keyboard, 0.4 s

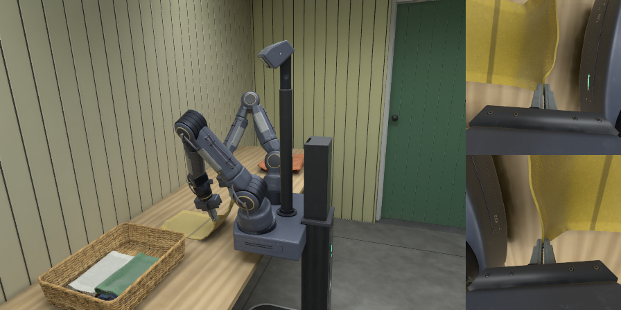R -29 684 1574, 16 99 -6, -91 17 37, 2. L -117 692 1380, 25 95 18, 91 -17 -38, 3. Base. Camera 1612, -1 28 96, 100 5 0

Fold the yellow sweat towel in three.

R> a34 r36 w13 i2 j4 x2 L> a33 r37 w15 i2 j4
